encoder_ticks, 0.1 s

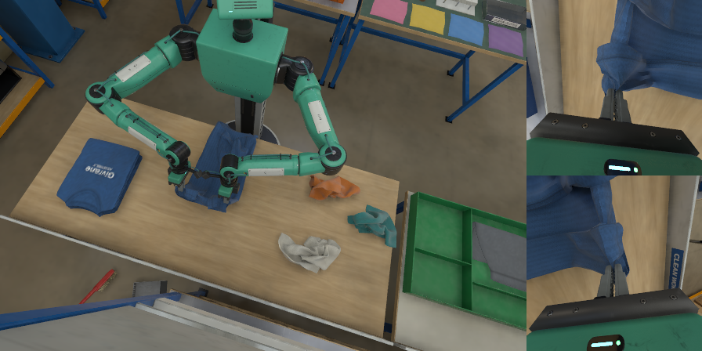R joints 86 32 -92 106 66 -82 -14, 617 -99 1005, 34 0 -94, 94 -1 34, 4. L joints 91 33 -98 107 68 -78 -13, 613 103 1008, 34 0 -94, -94 0 -34, 3. Torso joints 690. Base. Camera 914 263 2123, -38 -3 -93, -27 96 8
3023,2417,1005,3252,2797,1118,1891,4,3081,2422,937,3265,2827,1160,1905,3,690,0,0,2048

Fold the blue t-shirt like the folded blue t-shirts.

3024,2417,1005,3254,2797,1117,1892,6,3082,2423,937,3267,2827,1160,1907,5,690,-3,0,2048
